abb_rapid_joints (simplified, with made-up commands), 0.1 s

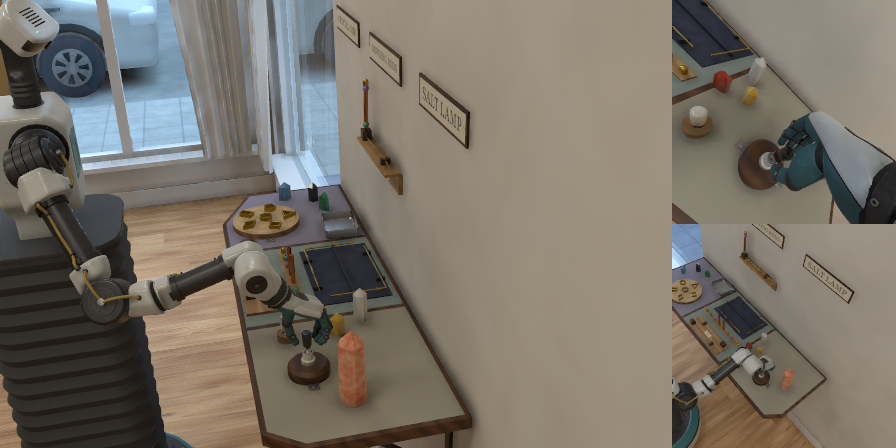R joints 20 33 88 41 -72 -13, 529 -414 93, 0 0 -100, 98 20 0, 31, tips 15 24 124, 21 70 125, 4 70 125, -13 71 122, -28 72 110. Torso joints 445. Base. Camera 346 -1784 1049, 17 88 -44, 98 -21 -4
MoveAbsJ [19.9,33.2,88.0,40.8,-71.9,-12.8], v10, fine, tool0;
g_MoveTo 31.0;
Set_thumb [15.3,23.9,123.9];
Set_index [21.3,70.1,125.2];
Set_middle [3.8,69.7,125.1];
Set_ring [-12.5,70.7,121.9];
Set_little [-27.7,72.2,109.6];
Set_torso [445.2];
Set_base [0.0,0.0,0.0];

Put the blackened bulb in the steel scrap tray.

MoveAbsJ [18.5,26.0,90.9,16.8,-73.3,14.6], v1000, fine, tool0;
Set_thumb [15.4,24.1,123.9];
Set_index [21.3,70.2,125.1];
Set_middle [3.7,70.2,125.1];
Set_ring [-12.5,70.8,121.9];
Set_little [-26.9,72.7,109.6];
Set_base [-0.1,0.1,0.0];
